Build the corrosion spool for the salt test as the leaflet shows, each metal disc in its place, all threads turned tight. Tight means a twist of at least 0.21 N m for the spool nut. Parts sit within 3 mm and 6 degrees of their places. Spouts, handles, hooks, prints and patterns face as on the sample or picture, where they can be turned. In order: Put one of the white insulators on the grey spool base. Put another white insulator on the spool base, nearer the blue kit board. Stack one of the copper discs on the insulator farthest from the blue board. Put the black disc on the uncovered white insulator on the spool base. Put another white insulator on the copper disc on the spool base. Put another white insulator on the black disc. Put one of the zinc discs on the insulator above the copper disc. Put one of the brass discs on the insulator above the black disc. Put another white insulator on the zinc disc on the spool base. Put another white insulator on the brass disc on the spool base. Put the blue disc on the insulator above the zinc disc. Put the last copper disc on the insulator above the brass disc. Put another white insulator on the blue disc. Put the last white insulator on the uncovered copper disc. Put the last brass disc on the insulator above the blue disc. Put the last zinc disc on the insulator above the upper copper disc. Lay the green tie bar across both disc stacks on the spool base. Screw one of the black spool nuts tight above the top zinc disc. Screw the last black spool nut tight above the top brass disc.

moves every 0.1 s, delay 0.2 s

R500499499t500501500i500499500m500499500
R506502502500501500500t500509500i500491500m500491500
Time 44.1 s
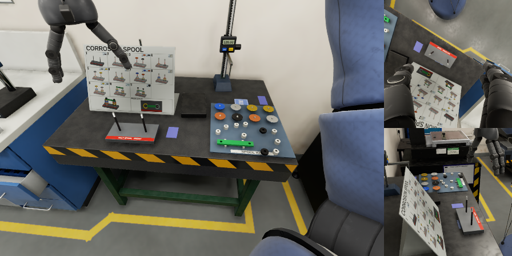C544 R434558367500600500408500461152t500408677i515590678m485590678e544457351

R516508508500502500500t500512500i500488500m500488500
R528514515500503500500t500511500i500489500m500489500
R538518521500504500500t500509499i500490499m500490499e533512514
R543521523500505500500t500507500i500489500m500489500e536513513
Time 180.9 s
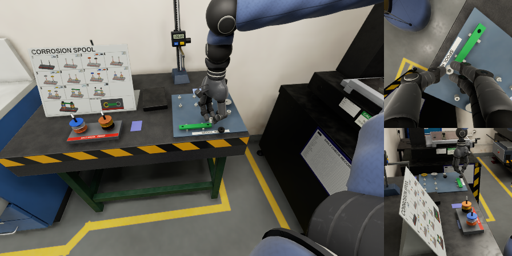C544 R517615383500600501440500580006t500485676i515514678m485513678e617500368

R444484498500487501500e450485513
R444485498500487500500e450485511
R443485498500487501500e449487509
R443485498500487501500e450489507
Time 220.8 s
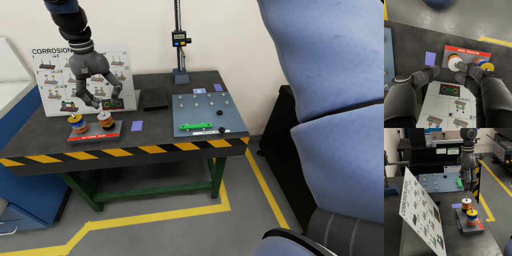C544 R429596383499600501406500465035t500470676i515528678m485527678e538481371

R555514501499473499500t500502500i500498500m500498500e548500503
R554515500500474499500t500499500i500500501m500501500e547502502
R554517500500473499500t500500501i500499500m500501500e547503501
R555517501500473500500m500501500e547504499
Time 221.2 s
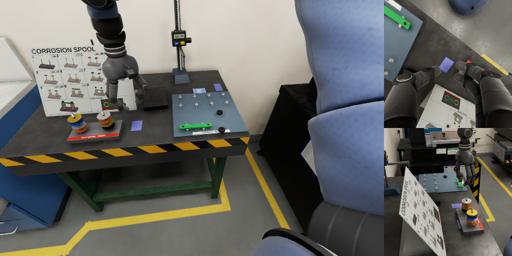C544 R452601384499600500427500431031t500473676i515526678m485525678e559480372

R555516501500473499500t500501500e547505498
R555516501500473499500
R554516501500473499500e552523504
R554517501500474499500e554526503
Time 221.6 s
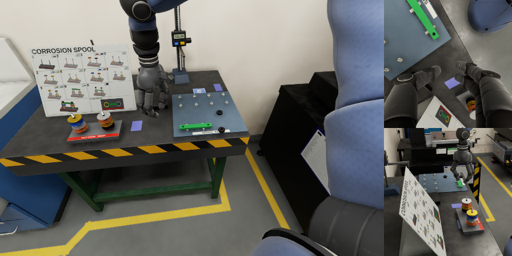C544 R475609385499600500459500409031t500472677i515526678m485526678e579481371

R553519501500474499500e554532503
R550519501500475499500e551534502
R539520501500481499500e538528501
R525517500500487499500e522516500
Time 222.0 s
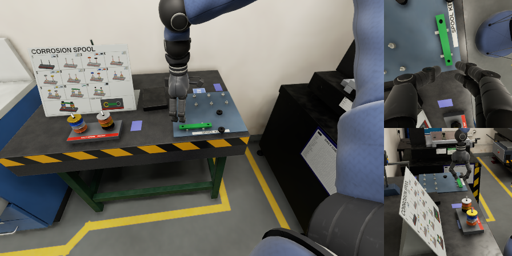C544 R497616386499600500497500400031t500473676i515526678m485526678e602494372

R511510499
R503502498501498499500
hold
R499498499500500500500
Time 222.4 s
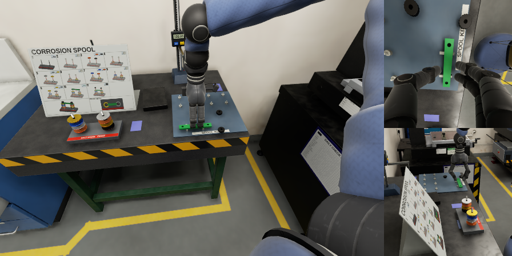C544 R507623387500600500513500401031t500473676i515526678m485526678e607498372

hold
R499500499
R499507500
R499513500
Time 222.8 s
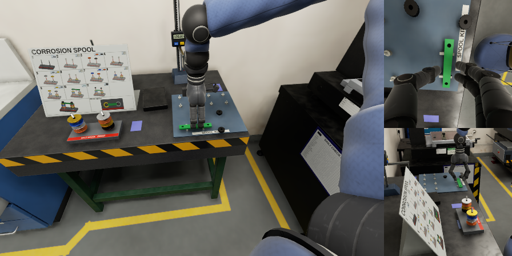C544 R507623387500600500513500401031t500473676i515526678m485526678e607498372

R500515500
R500512500
R499506499
R499501498
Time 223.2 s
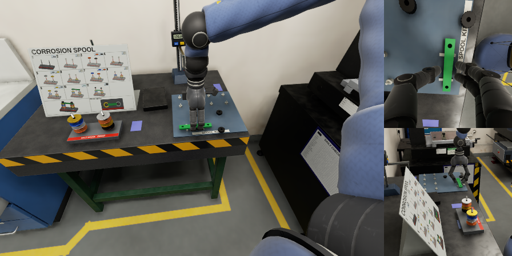C544 R507629387500600500513500401031t500473676i515526678m485526678e606502374

hold
Rt500504500i500496500m500496500
Rt500505500i500495500m500495500
hold
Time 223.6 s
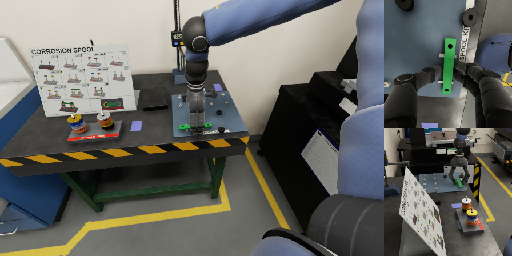C544 R507630387500600500513500401031t500473676i515526678m485526678e606502374

Rt500505500i500495500m500495500
Rt500505500i500495500m500495500
Rt500502500i500495500m500495500
Rt500502499i500498499m500499499
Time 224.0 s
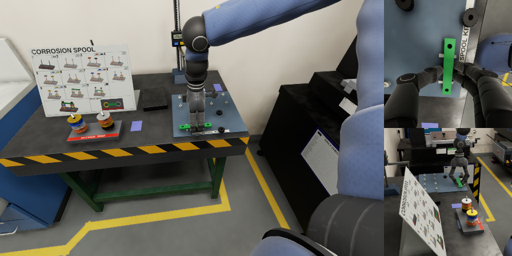C544 R507630387500600500513500401020t500478677i515521678m485521678e606502374

Rt500506497i500496498m500497498
Rt500510496i500494497m500495497
Rt500510496i500493497m500493497
Rt500509497m500493498
hold
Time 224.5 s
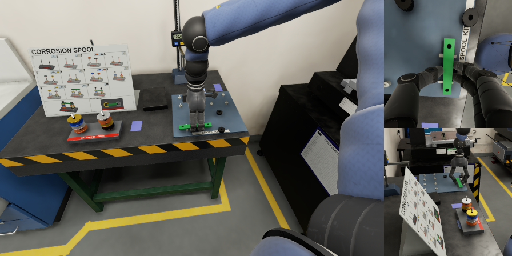C544 R507630387500600500513500401018t500479676i515519678m485520677e606502374

hold
R499489499
R496479499e501489494
R482471497e489483496
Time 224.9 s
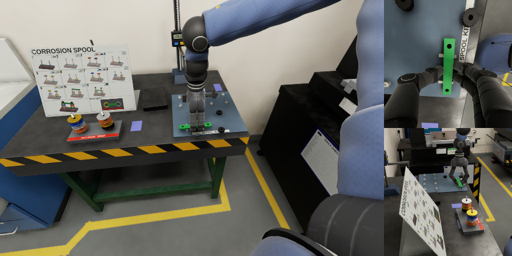C544 R507630387500600500513500401017t500480676i515519678m485520678e606502374

R467469495e474481501
R454470494e462481505
R449474494e457483506
R447475494e455485505
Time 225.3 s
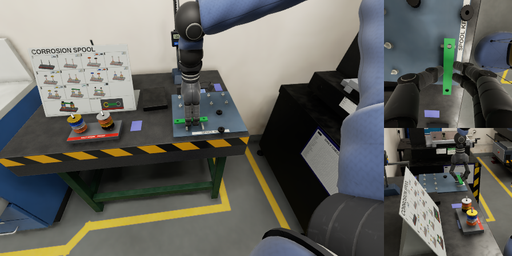C544 R495617386500600500513500401017t500480676i515519678m485520678e596493373

R447474494e456486503
R448474493e456486501
R448475493e456487500
R447475493e456488498
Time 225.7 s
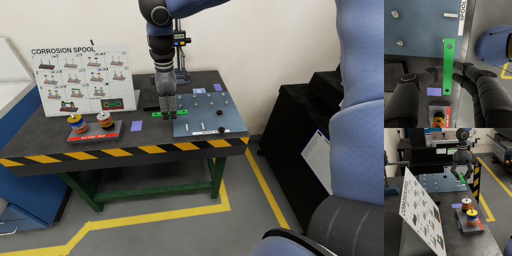C544 R473606383500600500513500401017t500480676i515519678m485520678e576486374

R447476493e455489497
R445479493e453492497
R444485493e451495497
R442494493e448501498
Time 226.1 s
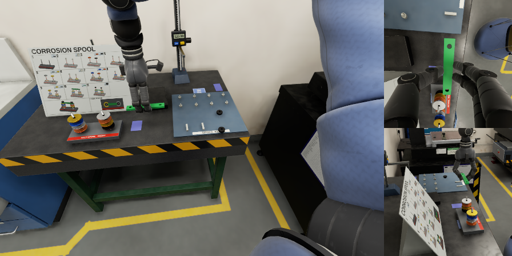C544 R451597381500600500513500401017t500480676i515519678m485520678e556480372

R442500493e447505498
R443504493e447508498
R443505493e447510496
R445506492e449511494
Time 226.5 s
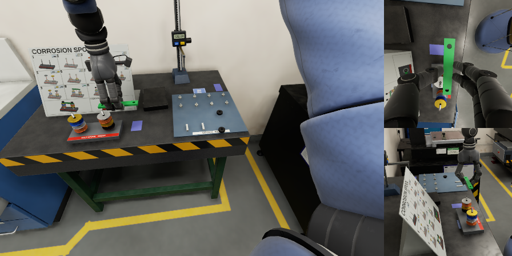C544 R430596378500600500513500401017t500480676i515519678m485520678e533481370

R448506493e452511493
R459504494e462510494
R472502496e475508496
R486500498e488505498
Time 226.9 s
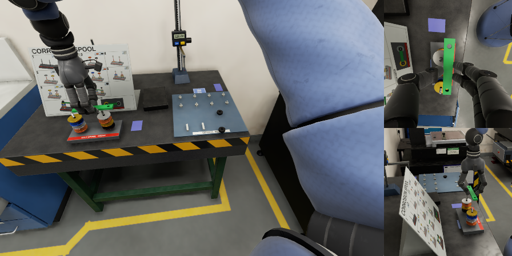C544 R408599375500600499513499401017t500480676i515519678m485520678e513484366

hold
hold
hold
R499502507500499501500
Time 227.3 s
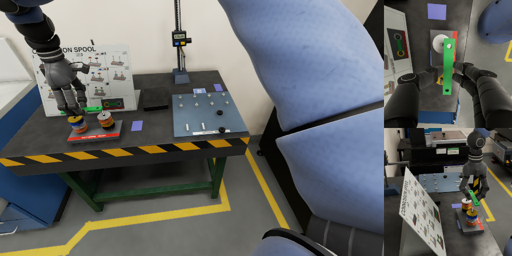C544 R403600375500600500513500401017t500480676i515519678m485520678e510485365

R498505515
R499508513
R499509505
R500509499
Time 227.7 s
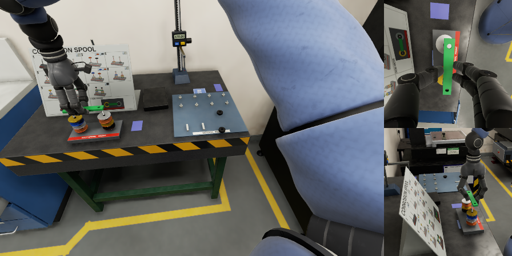C544 R403601379499600500514500401017t500480676i515519678m485520678e510487367

R500508498
R500509498
R499510499
R499511499
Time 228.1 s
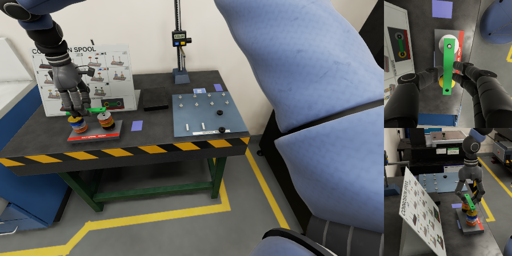C544 R403605380499600500514500401017t500480676i515519678m485520678e510489368

R499511499t500506498i500495499m500495499
Rt500502499i500498499m500498499
R500501499t500499500i500501500m500501500
Rt500498500i500502500m500502500
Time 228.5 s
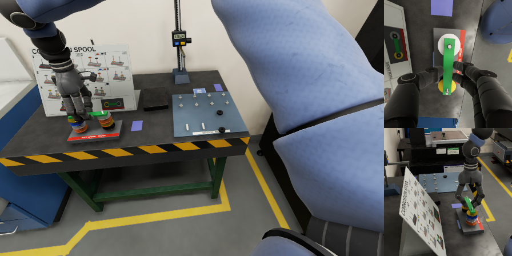C544 R403610380499600500514500401018t500480676i515519678m485520678e509492369

Rt500497500i500503500m500503500
hold
Ri500502500
Rt500499500i500502500m500501500
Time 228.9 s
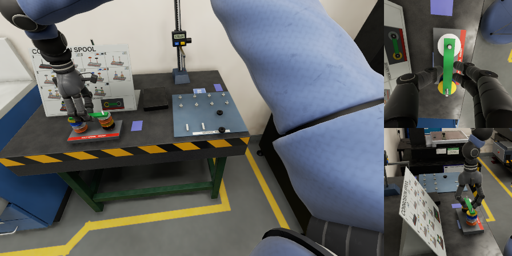C544 R403610380499600500514500401023t500477676i515522678m485522678e509492370

Rt500499500m500501500
Rt500499500
Rt500499500
Rm500501500
hold
R500497498t500497500i500503500m500503500
R500484498m500502500
R501470499i500502500e502484491
R510462499500496500500e511477490
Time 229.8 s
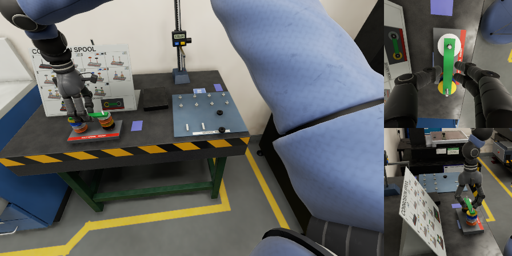C544 R403608380499600500514500401031t500473676i515526678m485526678e510491369

R523465499500491500500e522476493
R538478499500486500500
R549492500500483499500
R554500500500480499500
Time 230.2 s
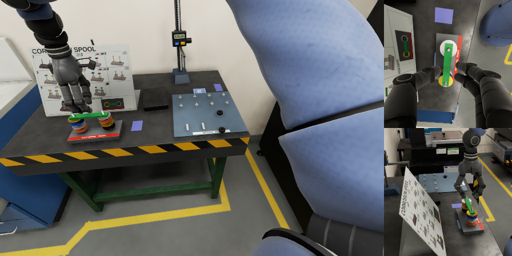C544 R409596380499600500522500402032t500472676i515526678m485526678e520481366

R553501499500480500500
R553504498500480500500e547493503
R553506499500480499500e545493501
R553509499500480499500e544497501
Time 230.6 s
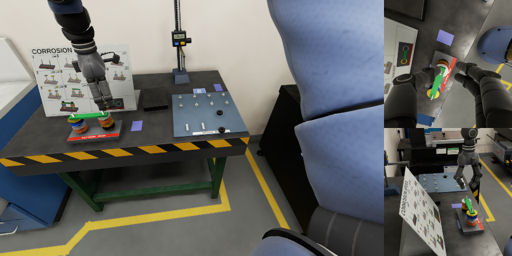C544 R431596380498600500548501412032t500472676i515526678m485526678e541477368

R552510499500481499500e545499501
R553511499500481499500e545502501
R552511499500481499500e545502500
R552511499500481499500e545503498
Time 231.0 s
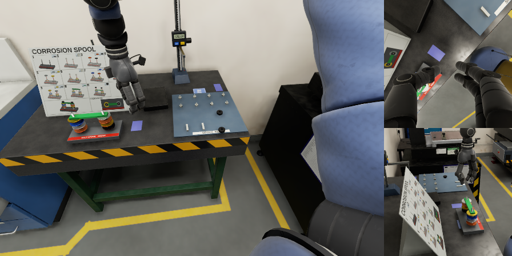C544 R454600381499600500571501430032t500472676i515526678m485526678e560475368

R552511499500480499500e546507499
R552511499500480499500e552520505
R552511499500481499500e553523505
R552512499500481499500e552521500
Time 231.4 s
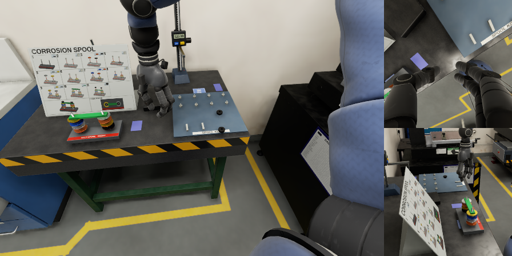C544 R476605381499600500588501453032t500472676i515526678m485526678e581479368

R551510499500481499500e554526500
R552511498500481499500e554528498
R553511499500480499500e552523492
R552511499500480499500e549518487
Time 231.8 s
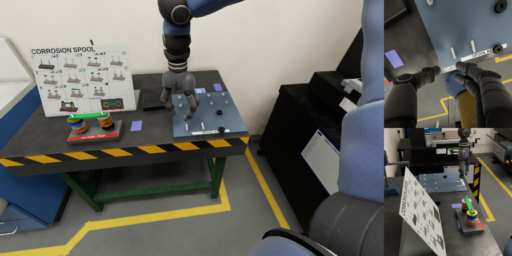C544 R498611381499600500598501479032t500472676i515526678m485526678e604489368

R551511499500481499500e548518484
R550514499500481499500e547520484
R547516499500483499500e543522485
R536516499501487499500e532520489
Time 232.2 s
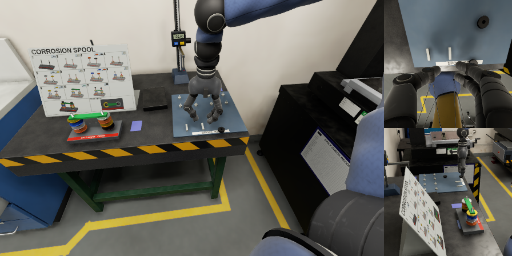C544 R519616382499600500600501508032t500472676i515526678m485526678e624496362

R523515499501491499500e521516494
R510509499
R502502499500499499500
hold
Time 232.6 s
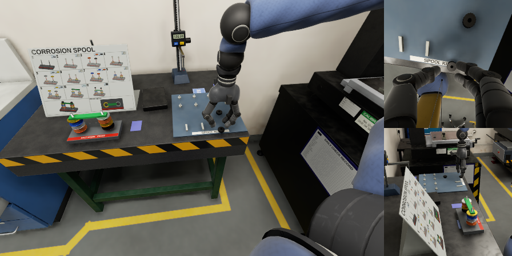C544 R533623382499600500597501525032t500472676i515526678m485526678e633503359

R499498499500500500500
hold
R500500499
R500506499
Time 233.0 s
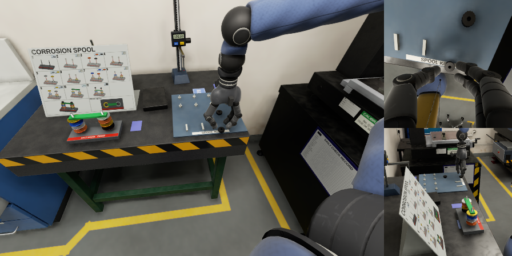C544 R533624382499600500597501525032t500472676i515526678m485526678e634503359

R499512500e502515506
R499514500e503521508
R500512499e503521507
R500506498
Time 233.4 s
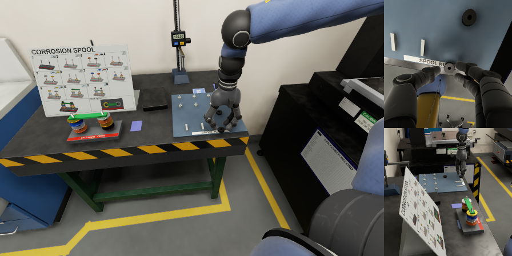C544 R533627382499600500597501525032t500472676i515526678m485526678e634507361

hold
hold
Rt500503500i500496500m500496500
Rt500504500
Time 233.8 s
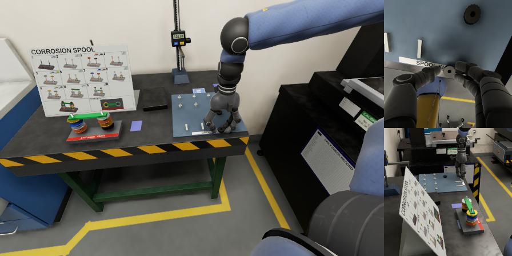C544 R533630382499600500597501525032t500472676i515526678m485526678e634510362

Rt500504500i500495500m500496500
Rt500504500i500495500m500495500
Rt500504500i500496500
Rt500504500i500495500m500496500
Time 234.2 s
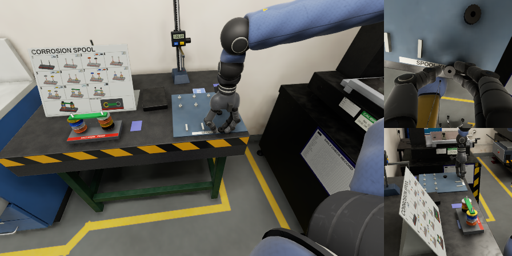C544 R533630382499600500597501525024t500475676i515522678m485522678e634510362

Rt500499500i500495500m500495500
Rt500501500i500499500m500499500
Rt500506498i500497498m500496498
Rt500512496i500495497m500494497
